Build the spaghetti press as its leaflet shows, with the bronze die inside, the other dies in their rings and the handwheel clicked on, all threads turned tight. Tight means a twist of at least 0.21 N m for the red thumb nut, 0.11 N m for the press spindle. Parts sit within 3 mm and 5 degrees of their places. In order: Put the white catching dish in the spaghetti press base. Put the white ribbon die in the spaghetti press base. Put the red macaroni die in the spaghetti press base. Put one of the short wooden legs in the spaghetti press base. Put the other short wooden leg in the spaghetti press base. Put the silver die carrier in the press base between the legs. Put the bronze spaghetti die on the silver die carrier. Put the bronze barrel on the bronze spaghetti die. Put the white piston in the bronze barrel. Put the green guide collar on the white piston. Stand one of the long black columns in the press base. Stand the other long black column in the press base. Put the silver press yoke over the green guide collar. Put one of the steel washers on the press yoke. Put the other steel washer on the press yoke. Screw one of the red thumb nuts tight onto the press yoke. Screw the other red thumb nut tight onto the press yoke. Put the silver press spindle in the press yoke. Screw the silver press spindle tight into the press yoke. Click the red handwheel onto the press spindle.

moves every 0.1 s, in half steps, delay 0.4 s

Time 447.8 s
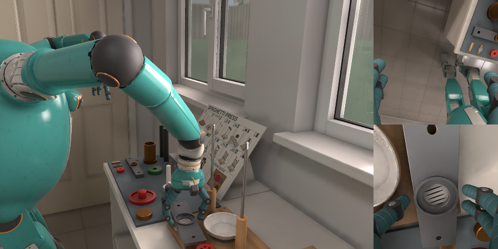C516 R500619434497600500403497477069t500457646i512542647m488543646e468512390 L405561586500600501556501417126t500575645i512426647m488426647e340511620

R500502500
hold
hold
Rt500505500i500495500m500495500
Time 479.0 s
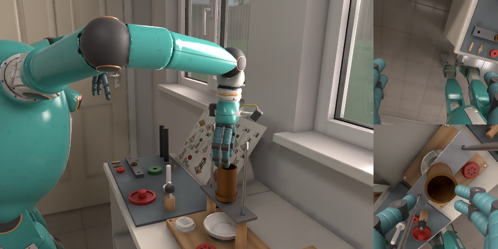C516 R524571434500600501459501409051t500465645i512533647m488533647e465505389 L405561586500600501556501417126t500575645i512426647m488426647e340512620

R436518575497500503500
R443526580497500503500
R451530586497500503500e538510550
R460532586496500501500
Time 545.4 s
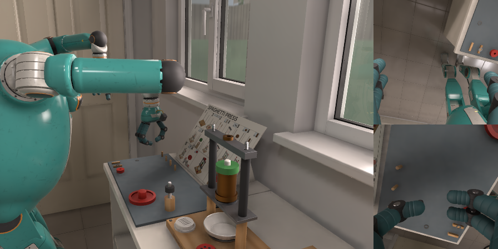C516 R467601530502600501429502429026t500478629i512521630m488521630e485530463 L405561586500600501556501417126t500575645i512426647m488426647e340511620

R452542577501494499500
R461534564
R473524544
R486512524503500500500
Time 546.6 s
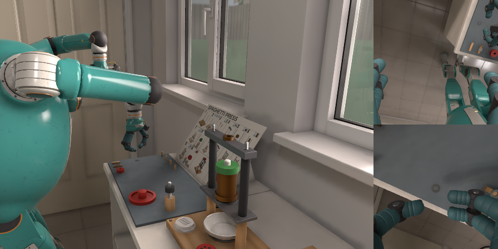C516 R449618562502600502437503423027t500477630i512522630m488521630e469542492 L405561586500600501556501417126t500575645i512426647m488426647e340511620

R500534500
R500518503
hold
Ri500500501
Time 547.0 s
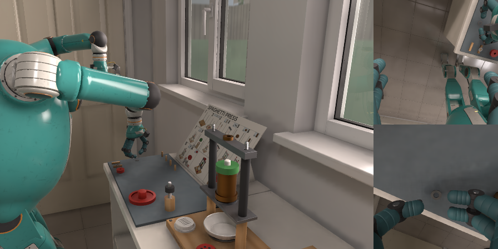C516 R449628562502600503437504423027t500477630i512522630m488521630e466548492 L405561586500600501556501417126t500575645i512426647m488426647e340511620

hold
Rt500505500i500497501m500497501
Ri500496501m500496501
R500504500500500500500i500496501m500496501
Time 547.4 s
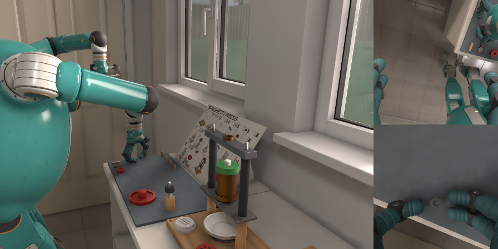C516 R449631562502600503437504422027t500477630i512522630m488521630e466549493 L405561586500600501556501417126t500575645i512426647m488426647e340511620

Rt500503500i500496501m500495501
Rt500503500i500496500m500495500
Ri500496500m500495500
Rt500503499i500496500m500495500
Rt500503500i500496501m500496501
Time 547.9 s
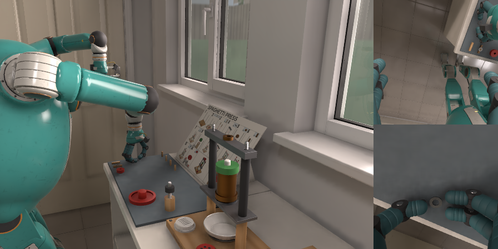C516 R449631562502600503437504422019t500482630i512518630m488518630e466549493 L405561586500600501556501417126t500575645i512426647m488426647e340511620

Rt500504500i500496501m500496501
Rt500504500i500496501m500496501
Rt500504500i500496501m500495501
Rt500499499i500496500m500495500
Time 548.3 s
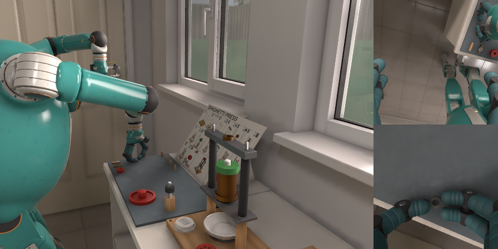C516 R449631562502600503437504422010t500485629i512513630m488512630e466549493 L405561586500600501556501417126t500575645i512426647m488426647e340511620

Rt500499499i500495500
R503504500i500495500
Rt500503498i500499499m500499499
Rt500506497i500499498m500498498
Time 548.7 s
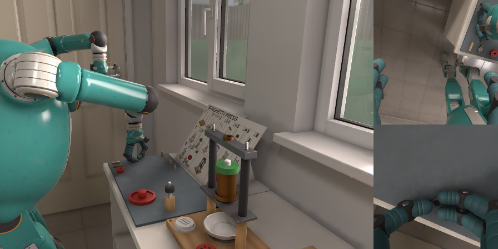C516 R449631562502600503437504422005t500487630i512510631m488508631e466549493 L405561586500600501556501417126t500575645i512426647m488426647e340511620

hold
R501496499i500498499
R500488497t500505498
R501480499
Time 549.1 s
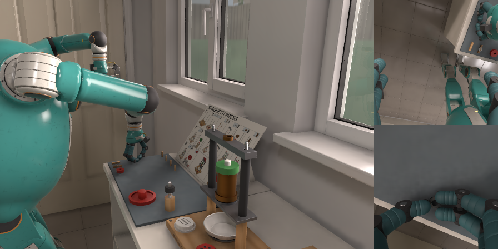C516 R449631562502600503437504422005t500485630i512508630m488507631e466549493 L405561586500600501556501417126t500575645i512426647m488426647e340511620

R503476497
R506466492
R512452481
R524444461
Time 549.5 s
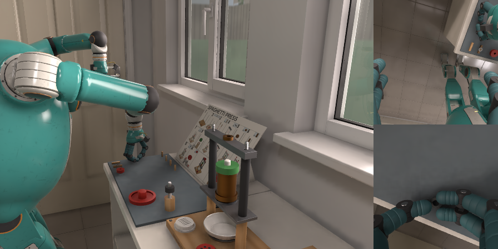C516 R449629562502600503437504422005t500487630i512509630m488508631e466548492 L405561586500600501556501417126t500575645i512426647m488426647e340511620

R532442446
R542440431
R547444421497500500500e548454425
R551450417e544456418
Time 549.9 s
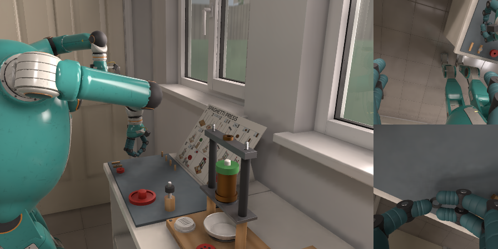C516 R451621559502600504437504422005t500487630i512509630m488508631e472542488 L405561586500600501556500417126t500575645i512426647m488426647e340511620

R553452416e537460411
R551454414e530462406
R551454414
R551454414
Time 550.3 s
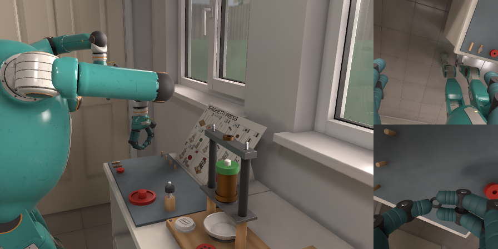C516 R461607542503600503437504422005t500487630i512509630m488508631e482533472 L405561586500600501556500417126t500575645i512426647m488426647e340511620

R551452417
R553450419
R550450421
R550446418
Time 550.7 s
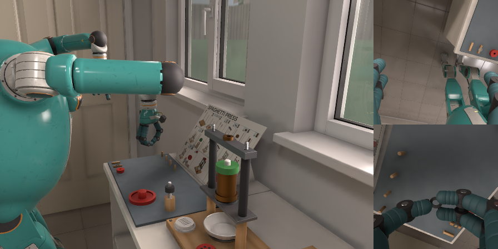C516 R471598525503600503437504422005t500487630i512509630m488508631e487525451 L405561586500600501556500417126t500575645i512426647m488426647e340511620

R550446418
R550448418497498500500
R550448418
R550448418e468462424
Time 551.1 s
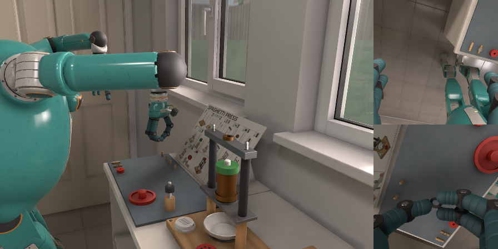C516 R481587508502600503437504422005t500487630i512509630m488508631e487517430 L405561586500600501556500417126t500575645i512426647m488426647e340511620

R551450417
R553450419
R551450420
R553448419
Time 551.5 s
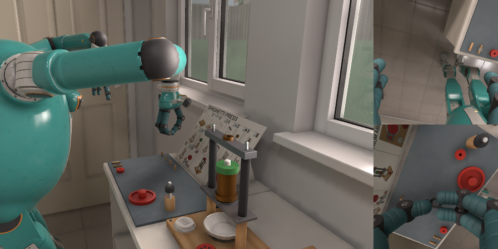C516 R492575490502600503438504422005t500487630i512509630m488508631e481510413 L405561586500600501556500417126t500575645i512426647m488426647e340511620

R553450419
R550454424
R544460435
R531470454
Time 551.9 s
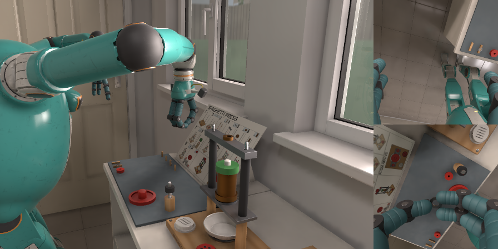C516 R502564472502600503438504422005t500487630i512509630m488508631e473505400 L405561586500600501556500417126t500575645i512426647m488426647e340511620

R521480470
R515486478
R511490482
hold
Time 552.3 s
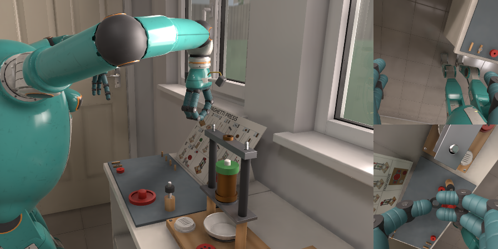C516 R512554455502600503438504422005t500487630i512509630m488508631e468502394 L405561586500600501556501417126t500575645i512426647m488426647e340511620

R501500499
hold
R500500500
R503500497
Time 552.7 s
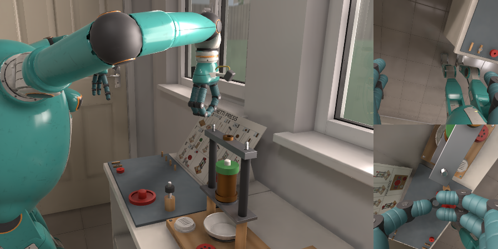C516 R515552451502600503438504422005t500487630i512509630m488508631e467502393 L405561586500600501556501417126t500575645i512426647m488426647e340511620

R510500485
R518502470501502499500
R521508467503502497500
R517512474
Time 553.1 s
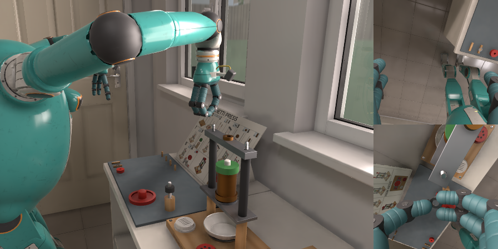C516 R515552451502600503438504422005t500487630i512509630m488508631e467502393 L405561586500600501556501417126t500575645i512426647m488426647e340511620

R509514486501500499500
R503514497
R500512500
R500512500
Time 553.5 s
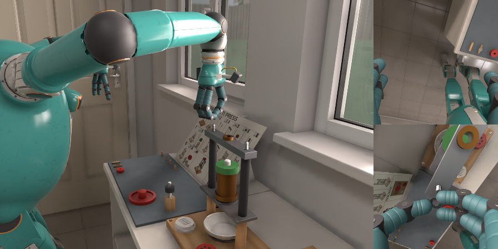C516 R518553445504600504437505422005t500487630i512509630m488508631e465502391 L405561586500600501556501417126t500575645i512426647m488426647e340511620

R500514500
R499516501
R500520500
R500522500
